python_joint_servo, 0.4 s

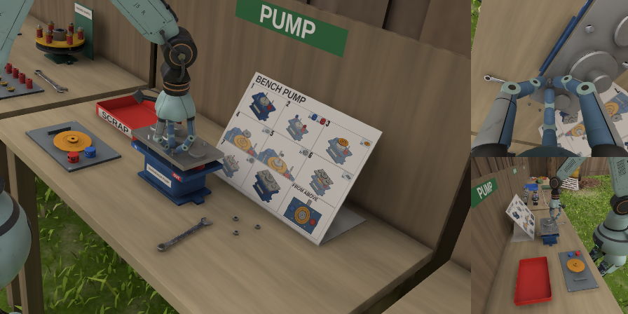R joints 21 13 116 10 42 -32, 398 -134 151, 7 5 -100, 100 6 7, 15, tips 0 -16 147, 13 7 147, -13 7 147. Torso joints 287. Base. Camera -324 -1022 758, 64 60 -48, 73 -68 12
arm.servo_j([0.366, 0.228, 2.030, 0.178, 0.733, -0.554])
arm.gripper.move(0.015)
arm.move_thumb(0.000, -0.016, 0.147)
arm.move_index(0.013, 0.007, 0.147)
arm.move_middle(-0.013, 0.007, 0.147)
torso.move(0.287)
base.move(0.000, 0.000, 0.000)

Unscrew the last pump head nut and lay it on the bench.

arm.servo_j([0.367, 0.229, 2.028, 0.181, 0.737, 0.345])
arm.gripper.move(0.014)
